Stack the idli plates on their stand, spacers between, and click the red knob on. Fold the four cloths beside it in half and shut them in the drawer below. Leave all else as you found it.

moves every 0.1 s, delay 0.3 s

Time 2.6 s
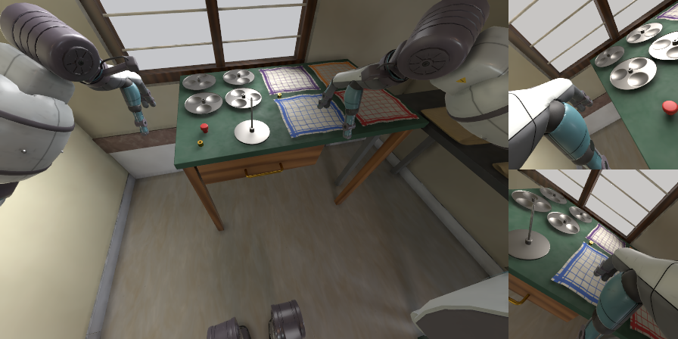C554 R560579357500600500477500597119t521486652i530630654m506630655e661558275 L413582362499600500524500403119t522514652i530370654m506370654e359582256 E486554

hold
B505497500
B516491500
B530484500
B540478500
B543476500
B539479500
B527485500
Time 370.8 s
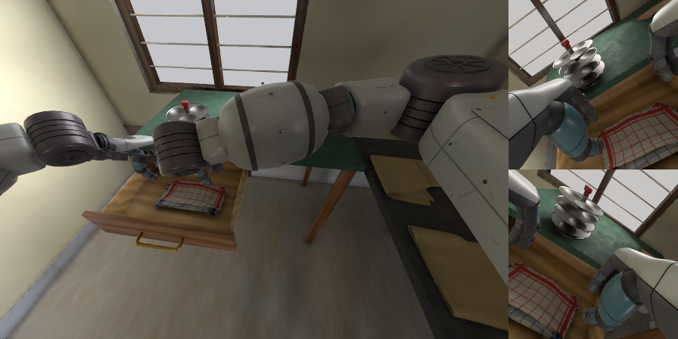C546 R465601343499600507514493599033t521531654i530585655m506584655e575531321 L416602349504600507486507401032t521468653i530415654m506416654e327538241 E507546

R513496502t500493500i500507500m500507500 L513495502t500508500i500492500m500492500
R524492503t500492500i500508500m500508500 L523492504
R533490504499501500500i500505500 L533489505499500500500
R539488506 L539487506
R541487507 L541487506499501501500e514508542
R541486507499500500500 L542487506
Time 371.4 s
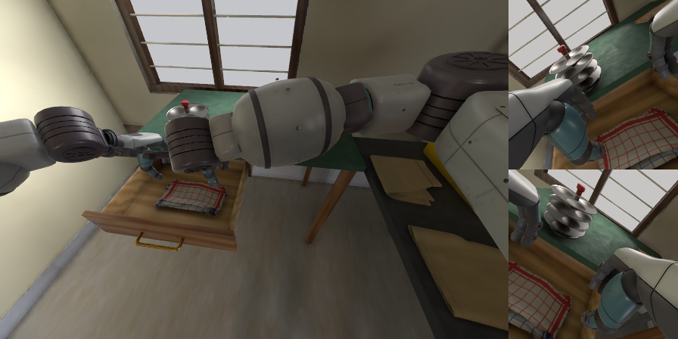C546 R472599344499600507514493599047t521525654i530592655m506592655e581530320 L424600350504600506486507401048t521476653i530407654m506407654e328539245 E507546

R541487506 L542486507
R542488508 L542488508
R542490509499500500500 L542489509
R542491512 L542490511499500500500
R542492514 L542492513
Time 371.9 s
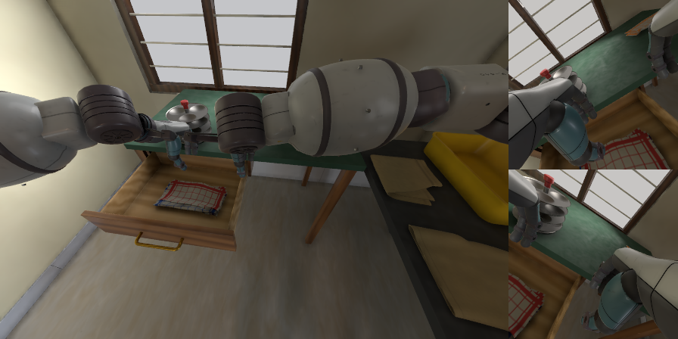C546 R494591347499600506515494599049t521523654i530593655m506593655e603525311 L445592354504600505485506401049t521477653i530407654m506407654e336544268 E507546

R541493516 L541494515e533504542
R540495517499500500500 L541495516e534500540
R540496518 L540495516
R541497518 L540496517500500500500
R540496518e526500475 L540496518
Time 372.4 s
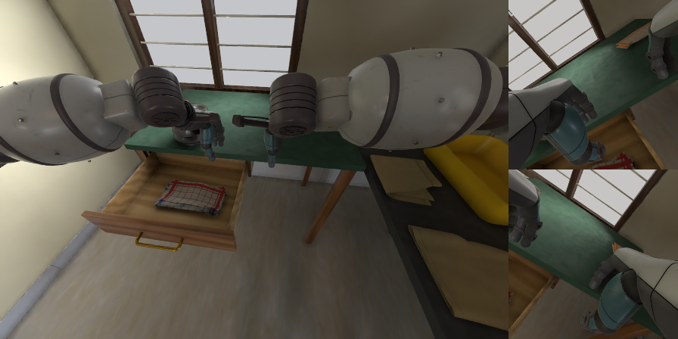C546 R517587354498600505515495599049t521523654i530593655m506593655e624524297 L468588361504600504485505401049t521477653i530407654m506407654e352549291 E507546

R540496518e523500476 L541496517
R540495518500499500500e523500475 L541495517500499500500
R540496518e521500476 L540495517
R540496519e516501480 L540496517
R540497520e515502481 L540497518
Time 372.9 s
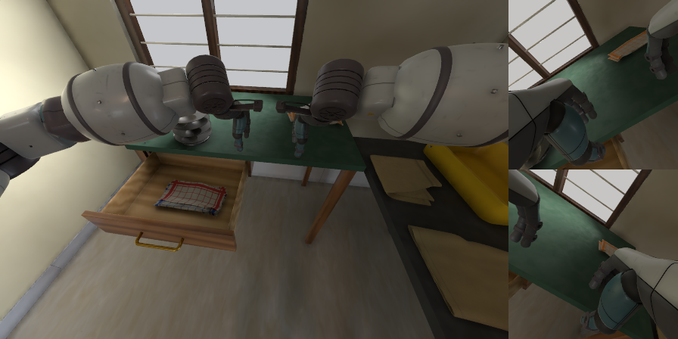C546 R538585364498600504514496599049t521523654i530593655m506593655e638524284 L490586370504600503485504401049t521477653i530407654m506407654e371550310 E507546

R538496522500500501500e512502484 L539496521500500500500
R536498524e509503488 L537497523
R534499528500500500500e504501494 L534499526
R531500532 L531499530
R527501534 L528500534501499500500
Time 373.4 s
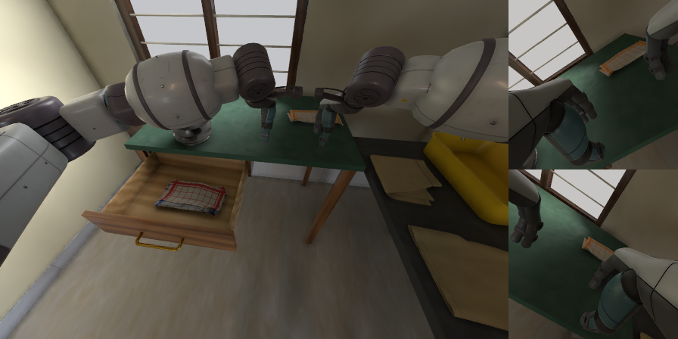C546 R560583375498600503514497599049t521523654i530593655m506593655e646524274 L511583380503600502486503401049t521477653i530407654m506407654e393549324 E507546

R525504535500499500500 L526504535500499500500
R524502538 L525502537
R524502538500500500500 L524502537e532497509
R524502537e490501514 L524502537e532496508
R524502537e489500515 L523501537501499500500e536496507
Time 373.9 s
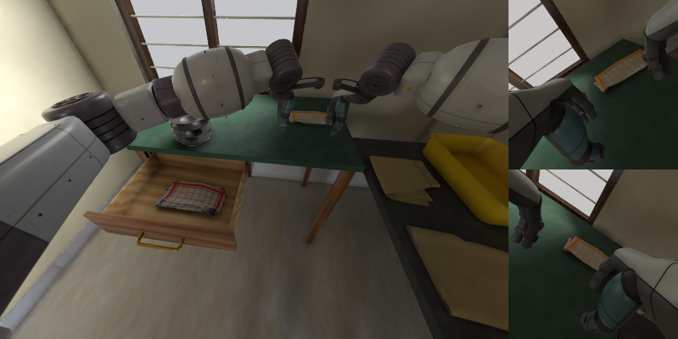C546 R575585393498600502512498599049t521523654i530593655m506593655e646527274 L527585398503600501487501401049t521477653i530407654m506407654e413549331 E507546

R523501538501500500500e487501516 L523502537e538497505
R522504537 L524503537e539497504
R522506538 L522506538e540497503
R520509537500499500500 L520508538501499499500
R515511533 L516510534
